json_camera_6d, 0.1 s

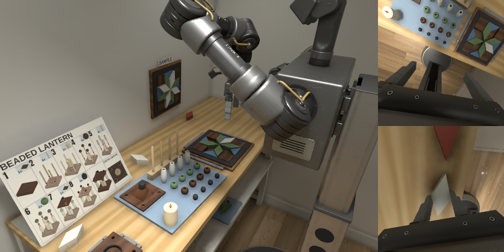R 474 -30 1659, -2 88 47, 96 15 -22, 41. L 161 -60 1028, -3 88 47, 38 -42 82, 110. Base. Camera 779, 3 -88 -47
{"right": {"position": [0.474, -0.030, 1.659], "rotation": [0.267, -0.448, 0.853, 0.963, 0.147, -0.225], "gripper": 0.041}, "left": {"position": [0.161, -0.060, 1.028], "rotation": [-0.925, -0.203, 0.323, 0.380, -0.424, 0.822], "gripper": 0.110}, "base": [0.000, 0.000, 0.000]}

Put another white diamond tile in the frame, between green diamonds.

{"right": {"position": [0.474, -0.035, 1.657], "rotation": [0.267, -0.449, 0.853, 0.963, 0.147, -0.224], "gripper": 0.031}, "left": {"position": [0.161, -0.060, 1.028], "rotation": [-0.924, -0.203, 0.323, 0.380, -0.424, 0.822], "gripper": 0.110}, "base": [0.000, 0.000, 0.000]}
